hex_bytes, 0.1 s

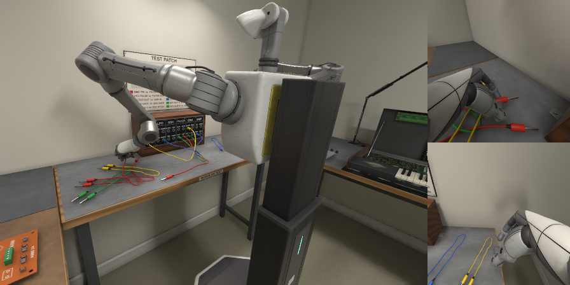R 251 117 1340, -25 97 -6, -22 0 98, 5, tips 17 35 122, 18 67 124, 7 46 80, -11 43 71. L -428 412 905, -23 85 48, 91 0 42, 0, tips 18 -40 122, 19 -63 124, 7 -47 70, -11 -45 62. Base. Camera 451, 2 32 95, 100 -6 0

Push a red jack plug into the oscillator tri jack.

8037FC7FE800800800F2580080080080080080080080080080080080081B8F873F85A7F37D2FFF800800800800800800800800800800800800800800800
